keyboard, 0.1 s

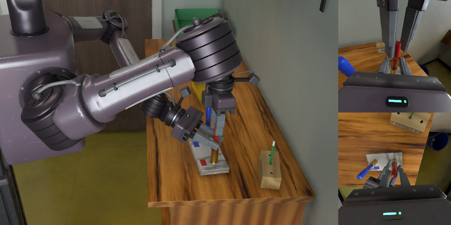R 136 601 889, 0 100 0, 21 0 -98, 26. L 139 649 890, 85 37 -38, -41 0 -91, 28. Base. Camera 740, 0 53 85, 100 -1 0

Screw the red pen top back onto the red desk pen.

-
